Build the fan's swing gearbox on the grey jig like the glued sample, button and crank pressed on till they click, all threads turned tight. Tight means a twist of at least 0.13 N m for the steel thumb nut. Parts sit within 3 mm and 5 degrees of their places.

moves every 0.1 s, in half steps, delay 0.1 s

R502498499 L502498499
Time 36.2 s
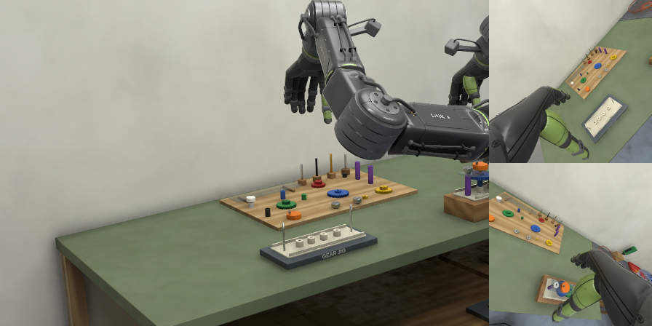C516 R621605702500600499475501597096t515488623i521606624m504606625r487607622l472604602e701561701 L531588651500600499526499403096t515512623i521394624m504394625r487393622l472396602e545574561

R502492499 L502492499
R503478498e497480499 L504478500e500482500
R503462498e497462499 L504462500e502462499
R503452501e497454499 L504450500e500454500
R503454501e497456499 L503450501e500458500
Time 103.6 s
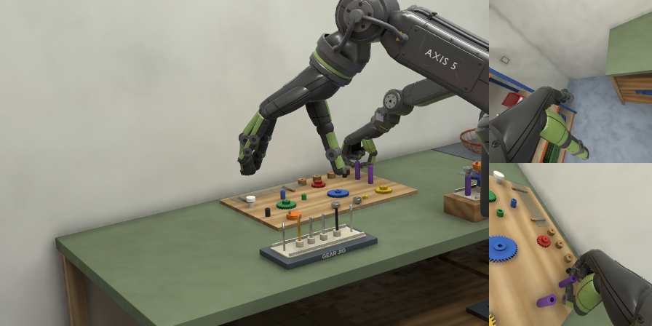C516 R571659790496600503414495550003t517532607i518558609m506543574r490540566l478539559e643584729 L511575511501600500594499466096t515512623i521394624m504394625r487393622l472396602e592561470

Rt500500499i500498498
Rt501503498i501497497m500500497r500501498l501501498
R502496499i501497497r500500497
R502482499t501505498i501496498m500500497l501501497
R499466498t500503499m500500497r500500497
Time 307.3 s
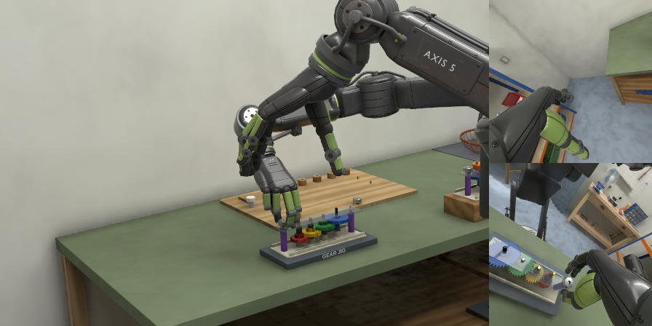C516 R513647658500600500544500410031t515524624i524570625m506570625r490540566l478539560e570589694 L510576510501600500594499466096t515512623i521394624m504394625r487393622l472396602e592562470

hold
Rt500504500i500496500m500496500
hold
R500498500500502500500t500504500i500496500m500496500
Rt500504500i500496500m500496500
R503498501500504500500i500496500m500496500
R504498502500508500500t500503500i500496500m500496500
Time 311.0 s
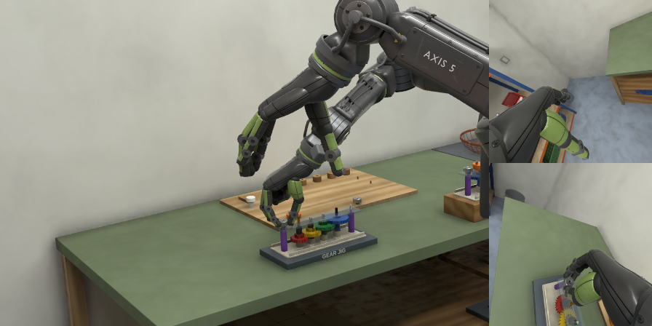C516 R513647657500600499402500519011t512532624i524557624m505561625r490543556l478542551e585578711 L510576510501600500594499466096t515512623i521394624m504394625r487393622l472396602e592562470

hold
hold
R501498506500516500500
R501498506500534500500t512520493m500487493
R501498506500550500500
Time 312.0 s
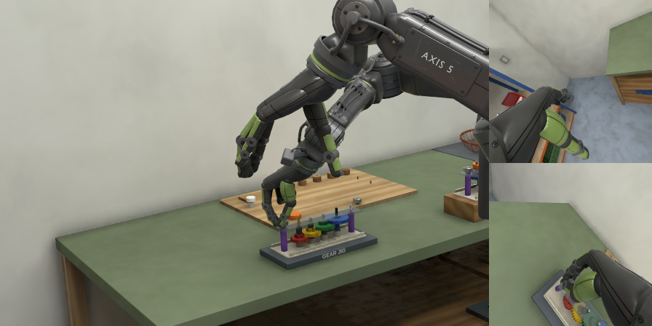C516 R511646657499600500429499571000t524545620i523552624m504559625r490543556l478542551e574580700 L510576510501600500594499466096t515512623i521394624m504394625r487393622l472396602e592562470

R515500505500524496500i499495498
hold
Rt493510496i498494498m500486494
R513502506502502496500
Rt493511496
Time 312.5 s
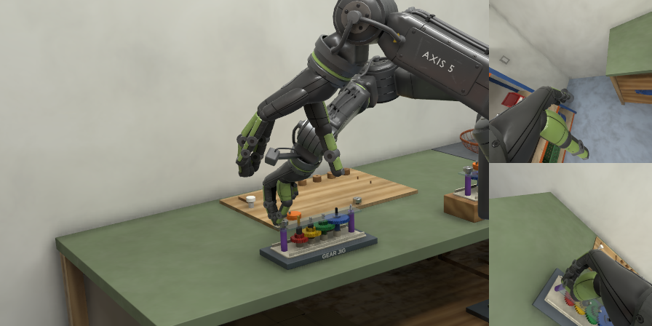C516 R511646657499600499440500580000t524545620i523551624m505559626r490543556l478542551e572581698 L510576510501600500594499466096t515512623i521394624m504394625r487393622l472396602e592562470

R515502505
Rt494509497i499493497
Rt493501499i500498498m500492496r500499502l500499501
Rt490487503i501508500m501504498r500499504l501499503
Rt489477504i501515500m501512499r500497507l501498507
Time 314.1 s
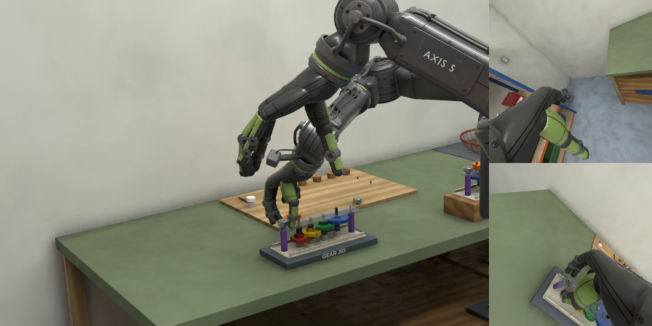C516 R513647658501600500441500581033t515522624i524571626m506571625r490540566l479539559e572581698 L510576510501600500594499466096t515512623i521394624m504394625r487393622l472396602e592562470

R501498502498500501500t500501500i500499500
R501498502498494501500t500505499i499497499m500498500r500500499l500500499
R503498501500468500500t500501500i500499500m500501500r499500500l500499500
R505498501500442500500m500499500r499500500e530484538
R507498500500428500500r500500501l500500501
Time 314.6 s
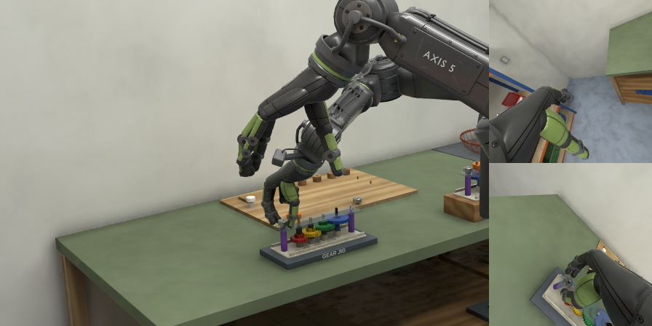C516 R513647658501600500420501560031t515524624i524569626m506570625r489540566l479539559e576580702 L510576510501600500594499466096t515512623i521394624m504394625r487393622l472396602e592562470

R505498501500426500500
R504498502501426502500
R501498502498424501500r500500499e543486537
R501498502500424500500
R504498502500426500500
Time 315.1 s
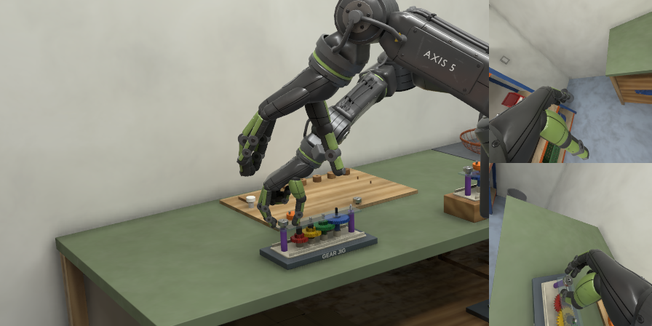C516 R513647658501600500400501494031t515524624i524570626m506570625r490540566l479539560e587577713 L510576511501600500594499466096t515512623i521394624m504394625r487393622l472396602e592561470

R504498502500428500500
R502496503500428500500e510476505
R501498502500432500500
R499496503498438501500
R501498502498438501500e499544503
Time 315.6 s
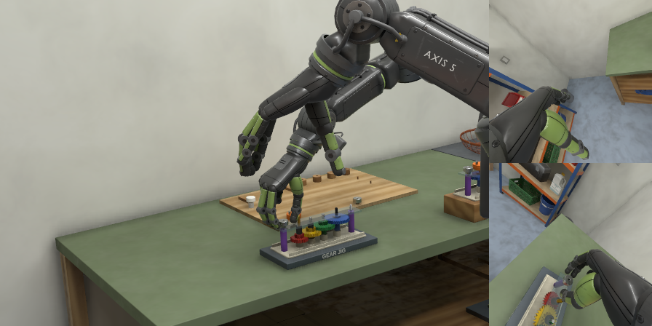C516 R513647658501600500419501442031t515524624i524570626m506570625r490540566l479539560e590574715 L510576510501600500594499466096t515512623i521394624m504394625r487393622l472396602e592562470

R504500502500434500500e496564498
R504500500500434500500
R501498497498446501500
R501496495499462503500
R503498498501480502500
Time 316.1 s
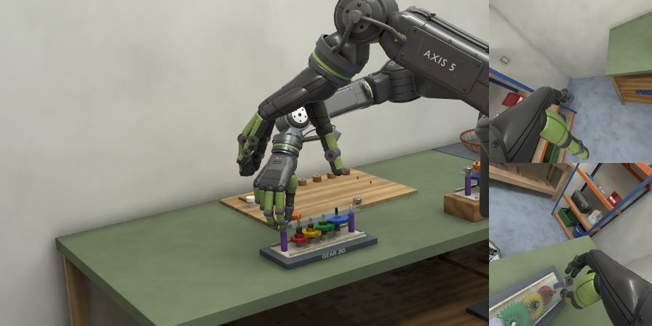C516 R513647658501600499457500410031t515524624i524569626m506570625r490540566l479539560e587586712 L510576511501600500594499466096t515512623i521394624m504394625r487393622l472396602e592562470

R503498501500494500500
hold
hold
hold
R502500499t500504500i500496500m500497500
R499500498501502502500t500505500i500494500m500496500
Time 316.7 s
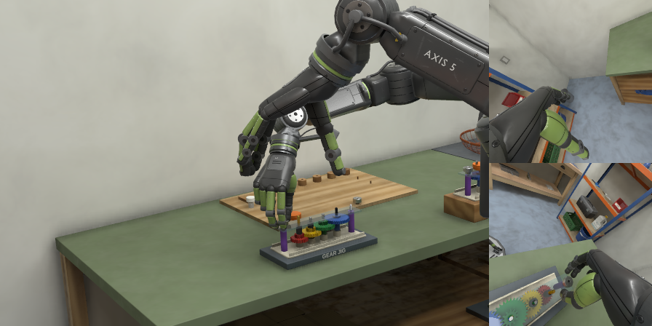C516 R513647658501600499460500408031t515524624i524569626m506570625r490540566l479539560e586586712 L510576511501600500594499466096t515512623i521394624m504394625r487393622l472396602e592561470

Rt500505500i500494500m500496500
R503498501500502500500t500505500i500494500m500496500
R503498501500504500500t500502500i500494500m500496501
R503498501500508500500t500499500i500494500m500496501
R503498501500512500500i500494500m500495500
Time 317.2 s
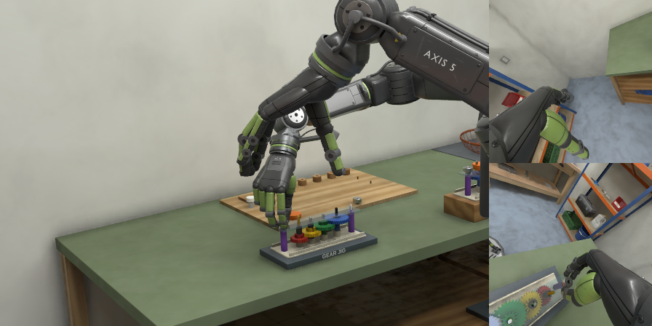C516 R513647657500600500457500410018t515528625i524560626m506563626r490540566l479539560e587586712 L510576511501600500594499466096t515512623i521394624m504394625r487393622l472396602e592562470

R504498502500516500500i500498500m500494500
R502498503500526500500m500494499
R503500505500534500500t501503500i499496499m500499500e511478510
R503500505501544502500t501512497i498492497m500496497r500501499l500500499
R505498504501550502500t502520494i497488496m499492495r500500497l500500497
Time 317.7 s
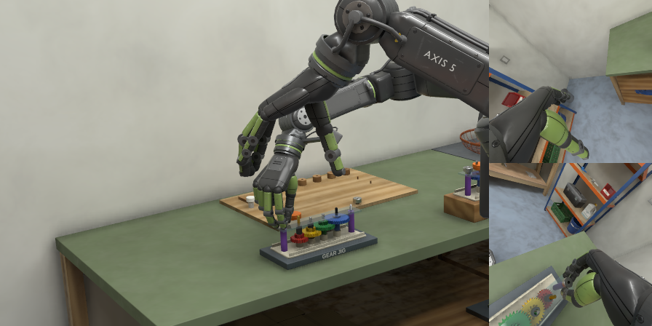C516 R513647657501600500434501425014t515529624i524558626m506559626r490540566l479539560e589581715 L510576510501600500594499466096t515512623i521394624m504394625r487393622l472396602e592562470

R503498505500552500500t503524491i497485494m499488494l501500497
R503498505500552500500t504522492r500500497
R501498506500554500500t506522492m500487494r500500497l501501497
R501498506500554500500t508522493
R501496506501548502500t510521493m499486493r500500497e491494494
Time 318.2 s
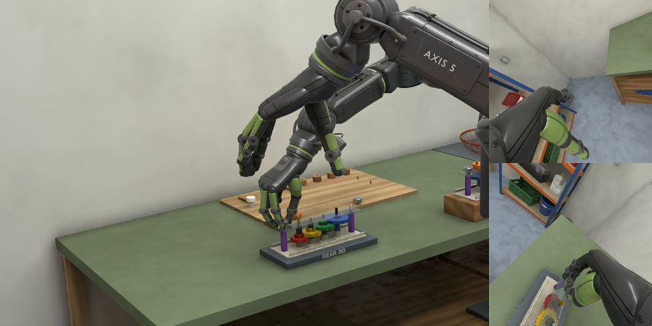C516 R513647657501600500409501460010t509532623i525555625m506560626r490540562l479540556e590576715 L510576510501600500594499466096t515512623i521394624m504394625r487393622l472396602e592562470

R500496507501540502500t512522493m499485493r500501497l500500498
R500496507500524500500t514522493l500500498
hold
Rt515523492m498484492r500501498l500501498
R501498509503504501500t508522492
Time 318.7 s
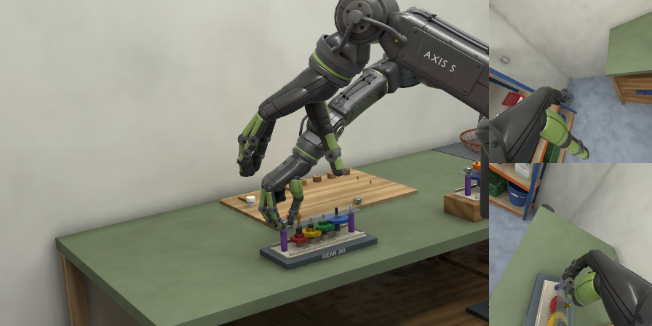C516 R513647657501600499402500481010t514532624i525553625m508561626r490541558l479540553e589576714 L510576510501600500594499466096t515512623i521394624m504394625r487393622l472396602e592562470

hold
Rr499501499l500501499
Rt504517494i497493497m499487494
R499496510t502506498i499498499m500496498r500501500
Rt500499500i500501500m500501500r501499501l500499501
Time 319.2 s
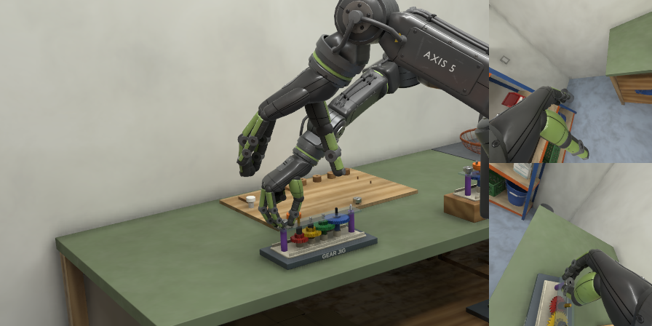C516 R513647657500600499402500482010t516532624i525553625m507561626r490542556l478542551e589576714 L510576510501600500594499466096t515512623i521394624m504394625r487393622l472396602e592562470

Rt500497500i500503500m500503500
Rt500495500i500504500m500505500
R501498506500500500500t500489500i500517499m500511499r500499502l500500502
Ri500518499m499508500r499499506l500500503
Rt500496500i498516499l501499503
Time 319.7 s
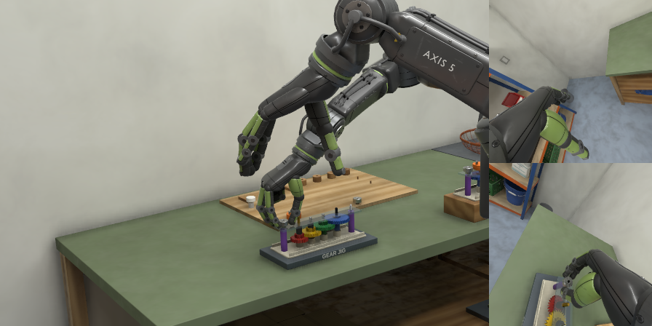C516 R513647658500600500402500482033t516522624i526569625m507571625r491540559l478541554e589576714 L510576511501600500594499466096t515512623i521394624m504394625r487393622l472396602e592562470

Ri498504500l500499502
Ri499498501m500499500r500500502l501498503
Ri500496501r500500502
Rr500500502l501499503
R501494502r500500502
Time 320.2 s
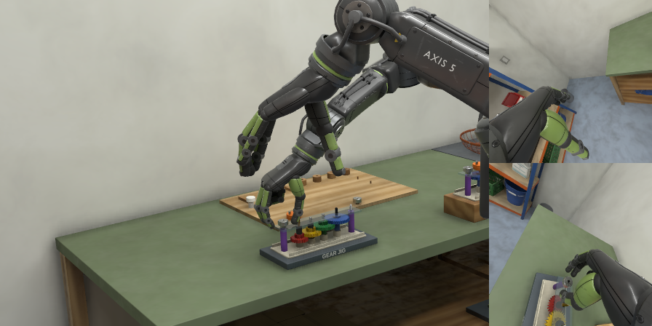C516 R513647658500600500402500482035t516522624i524572625m506571626r490540564l479539557e589576714 L510576510501600500594499466096t515512623i521394624m504394625r487393622l472396602e592562470

R503476501
R504454502l500500501
R505430504
R507416512500502500500
R524434544500504500500e544462523
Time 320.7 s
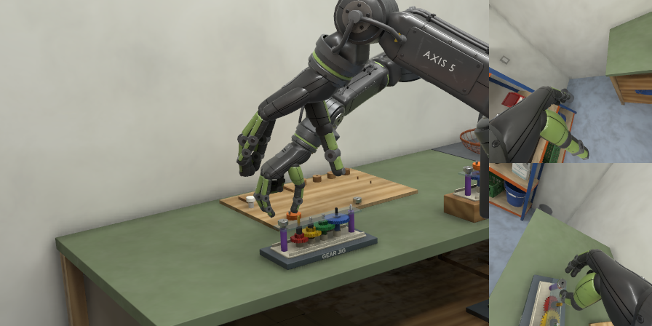C516 R513633659500600500402500483034t516522624i524572625m506571626r490540566l479539559e591570715 L510576510501600500594499466096t515512623i521394624m504394625r487393622l472396602e592562470

R540462578500506500500
R551484596500508500500
R554496601500510500500
R554500598500510500500
R557498594499508498500e587508524
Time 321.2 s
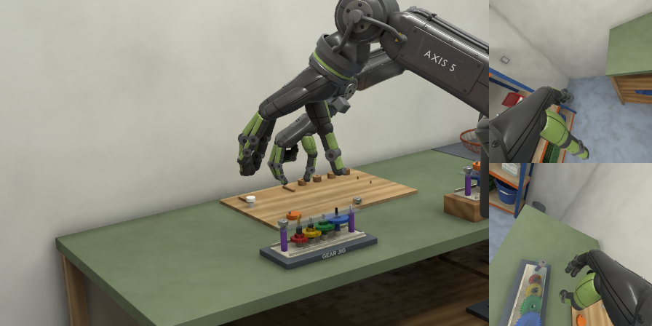C516 R524629680500600500401500490034t516522624i524572625m506571626r490540566l479539559e614570726 L511575511501600500594499466096t515512623i521394624m504394625r487393622l472396602e592562470

R559498593499508498500e591508520
R559498593500510500500e590512513
R560500592502510499500
R562498591502508499500
R564504590500510500500
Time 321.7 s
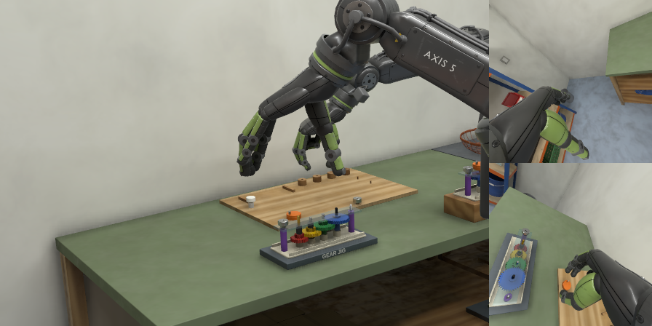C516 R541629707500600500400500498034t516522624i524572625m506571626r490540566l479539559e638574729 L511576511501600500594499466096t515512623i521394624m504394625r487393622l472396602e592562470

R564514587500510500500
R563526586500508500500
R561538582500508500500
R558554573500508500500
R552566562501508497500
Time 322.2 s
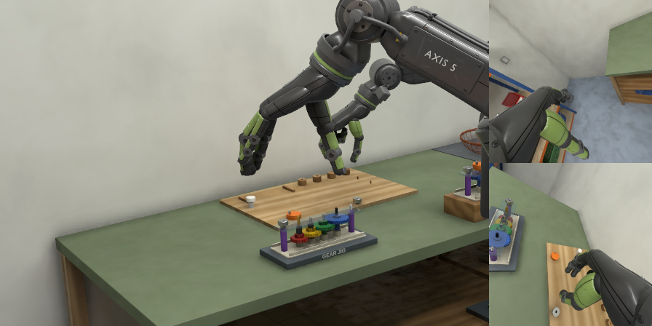C516 R556635728500600499400500506034t516522624i524572625m506571626r490540566l479539559e657580726 L511575511501600500594499466096t515512623i521394624m504394625r487393622l472396602e592562470

R537574546
R522574529500502500500
R511562514
R505544504
R500522500
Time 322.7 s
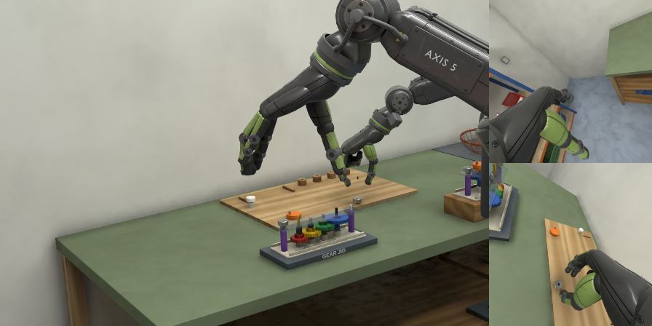C516 R564654737501600499400501509034t516522624i524572625m506571626r490540566l479539559e658581726 L511575511501600500594499466096t515512623i521394624m504394625r487393622l472396602e592562470

hold
hold
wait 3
R499498498
hold
hold
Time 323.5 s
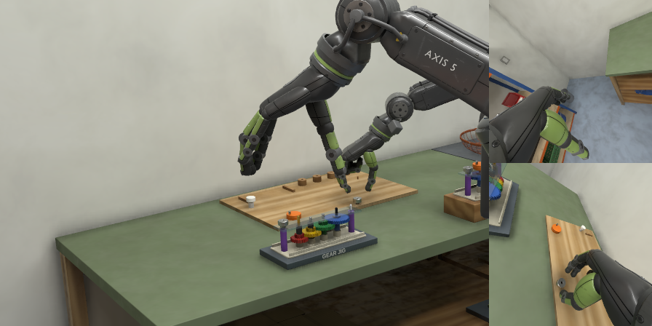C516 R564655737500600499400500509034t516522624i524572625m506571626r490540566l479539559e657581726 L511575511501600500594499466096t515512623i521394624m504394625r487393622l472396602e592562470

hold
R499510498500502500500
R496520498
R496526498
R497526499
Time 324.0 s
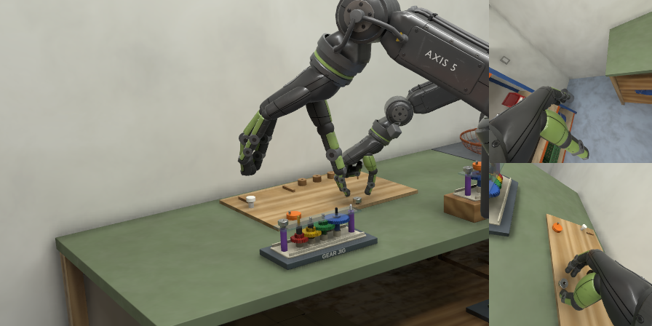C516 R563660736501600499400501510034t516522624i524572625m506571626r490540566l479539559e655581727 L511575511501600500594499466096t515512623i521394624m504394625r487393622l472396602e592562470

R500522500
R501514502
R502508499
R502502499
hold
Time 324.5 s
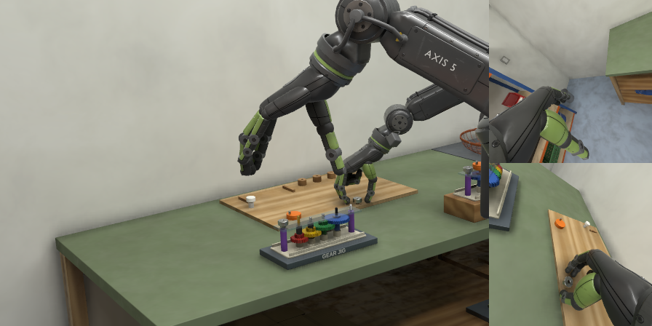C516 R563663736500600499401501510034t516522624i524572625m506571626r490540566l479539559e654582727 L511575511501600500594499466096t515512623i521394624m504394625r487393622l472396602e592562470

R500498500
Rt499504500i500495500m500494500
hold
Ri500494500m500494499
Rt500504501i500494500m500494500
Rt500503500i500494500m500494500
Rt500504500i499494500
